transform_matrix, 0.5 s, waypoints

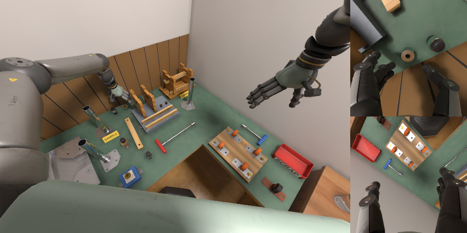R 479 -316 345, 0 0 -100, 0 100 0, 126, tips 0 -75 145, 23 74 147, 0 74 147, -23 74 147. L 667 446 77, 12 3 -99, -14 99 1, 59, tips 0 39 145, 23 -68 149, 0 -37 146, -23 -41 147. Base. Camera 130 9 658, 61 7 -79, 11 -99 0
right matrix: -1.000 0.001 -0.002 0.479 0.001 1.000 0.000 -0.316 0.002 0.000 -1.000 0.345; gripper: 0.126; thumb: 0.000 -0.075 0.145; index: 0.023 0.074 0.147; middle: 0.000 0.074 0.147; ring: -0.023 0.074 0.147
left matrix: -0.982 -0.145 0.123 0.667 -0.143 0.989 0.027 0.446 -0.125 0.009 -0.992 0.077; gripper: 0.059; thumb: 0.000 0.039 0.145; index: 0.023 -0.068 0.149; middle: 0.000 -0.037 0.146; ring: -0.023 -0.041 0.147
base: 0.000 0.000 0.000

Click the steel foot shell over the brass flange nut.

right matrix: -1.000 0.001 -0.002 0.479 0.001 1.000 0.001 -0.316 0.002 0.001 -1.000 0.345
left matrix: -0.982 -0.145 0.123 0.667 -0.143 0.989 0.027 0.442 -0.125 0.009 -0.992 0.045; thumb: 0.000 0.039 0.144; index: 0.023 -0.063 0.149
